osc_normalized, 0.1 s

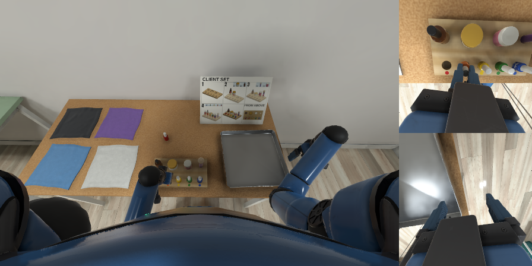R 394 -512 117, 0 0 -100, 0 -100 0, 94. L 309 163 83, 26 -4 -96, -17 -99 0, 15. Base. Head 0 58. Camera 99 0 827, 53 0 -85, 0 -100 0

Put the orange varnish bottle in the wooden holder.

[0.000, 0.000, 0.000, 0.000, 0.000, 0.000, -1.00, 0.002, 0.000, -0.015, 0.000, 0.000, 0.000, 1.00, 0.000, 0.000, 0.000, 0.000, 0.000]
